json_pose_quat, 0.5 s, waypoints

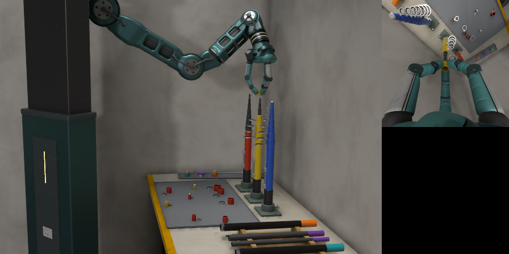R 398 -422 392, 0 0 -100, 47 88 0, 10, tips 0 -13 152, 12 7 152, -12 7 152. Base. Camera -1062 -1232 548, 79 59 -17, 61 -80 1
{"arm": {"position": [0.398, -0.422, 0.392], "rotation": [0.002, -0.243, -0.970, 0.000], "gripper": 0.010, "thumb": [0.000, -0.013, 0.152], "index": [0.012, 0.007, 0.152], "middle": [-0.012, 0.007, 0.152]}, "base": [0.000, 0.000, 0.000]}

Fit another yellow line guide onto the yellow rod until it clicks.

{"arm": {"position": [0.397, -0.421, 0.358], "rotation": [0.001, -0.243, -0.970, 0.000], "gripper": 0.000, "thumb": [0.000, -0.010, 0.150], "index": [0.007, 0.004, 0.150], "middle": [-0.007, 0.004, 0.150]}}
